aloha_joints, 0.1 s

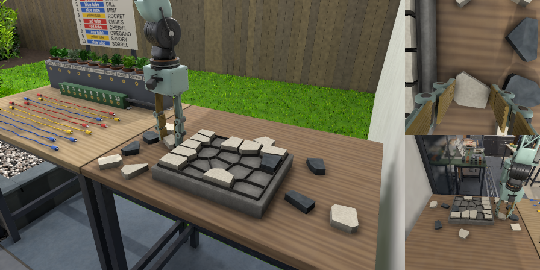R joints 23 46 117 0 17 -17, 659 -271 42, 1 0 -100, 11 99 0, 64. Torso joints 222. Camera -16 -826 472, 76 48 -44, 53 -85 -2
[0.407, 0.807, 2.035, 0.005, 0.294, -0.303, 0.36, 0.222]

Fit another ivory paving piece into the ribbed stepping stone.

[0.415, 0.760, 2.028, 0.003, 0.351, -0.314, 0.31, 0.222]
